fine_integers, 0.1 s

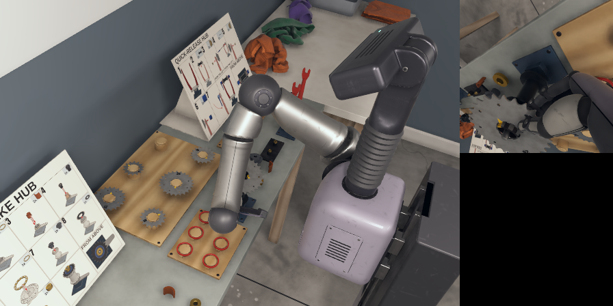R 331 -135 930, 17 -98 9, 14 -7 -99, 0, tips 10 24 106, 17 35 100, 4 35 100, -9 36 47. Base. Camera 67 703 1816, 26 -71 -66, -90 -42 10
33117,-13504,93005,-480,19850,-21488,0,979,2408,10613,1712,3453,10038,446,3497,9977,-854,3578,4680,0,0,0

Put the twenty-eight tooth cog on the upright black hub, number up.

32955,-13143,93355,-567,20063,-21370,0,979,2308,10613,1712,3553,10038,446,3597,9977,-851,3535,4714,-10,-1,0
